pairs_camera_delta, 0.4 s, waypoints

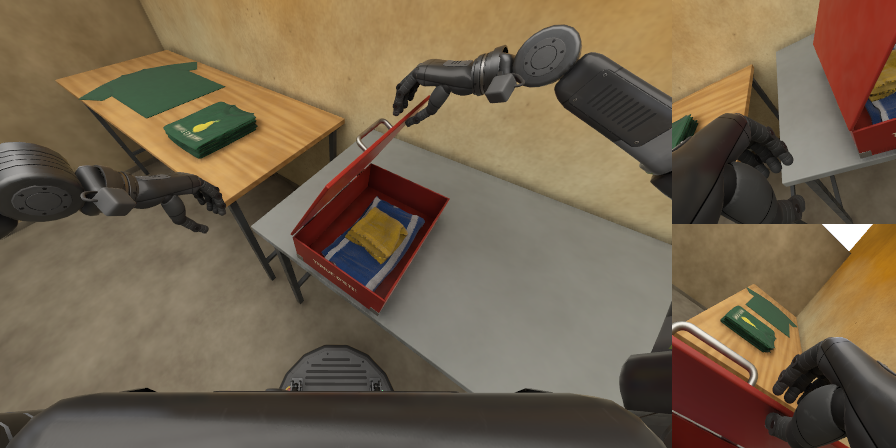R 148 -235 480, -35 33 88, -71 -70 -2, 18, tips 15 30 125, 21 63 125, 4 63 126, -12 63 121, -27 65 109. L -256 -12 458, 19 59 79, -41 78 -48, 32, tips 15 -23 124, 21 -70 126, 4 -70 125, -13 -70 122, -28 -72 110. Base. Head 0 52. Camera 601, 0 -60 -80

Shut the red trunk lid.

R: position x=+6 y=+7 z=+1 rotation rx=+0.5 ry=-0.4 rz=+0.3 grip=-1 thumb thumb_x=+1 thumb_y=+3 thumb_z=-1 index index_x=+0 index_y=+0 index_z=+0 middle middle_x=+0 middle_y=+2 middle_z=+0 ring ring_x=+0 ring_y=+2 ring_z=+0 little little_x=+0 little_y=+2 little_z=+0 | L: position x=+0 y=+0 z=+0 rotation rx=+0.0 ry=+0.1 rz=-0.1 grip=+1 thumb thumb_x=+0 thumb_y=+1 thumb_z=+0 index index_x=+0 index_y=+0 index_z=+0 middle middle_x=+0 middle_y=+0 middle_z=+0 ring ring_x=+0 ring_y=+0 ring_z=+0 little little_x=+0 little_y=+0 little_z=+0 | base forward=+0 left=+0 turn_left=+0.0 | head pan=+0.0 tilt=-0.1
